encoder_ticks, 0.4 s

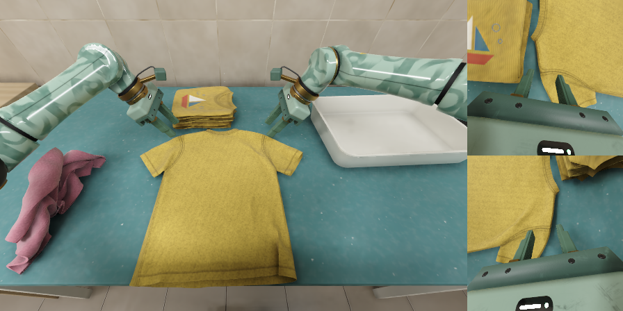R joints 113 31 -105 73 -79 70 104, 653 -112 61, 6 47 -88, 100 0 7, 44. L joints 89 37 -62 74 123 -100 -27, 652 184 62, 7 -47 -88, -100 0 -8, 44. Torso joints 170. Base. Head 0 49. Camera 225 0 418, 66 0 -75, 0 -100 0
3337,2396,853,2882,1145,2848,3226,44,3059,2468,1345,2895,3448,916,1736,44,170,0,0,2048,2048,2603

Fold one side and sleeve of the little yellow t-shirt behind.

3387,2431,851,2909,1143,2903,3213,44,3101,2503,1345,2917,3506,857,1767,44,170,0,0,2048,2047,2603
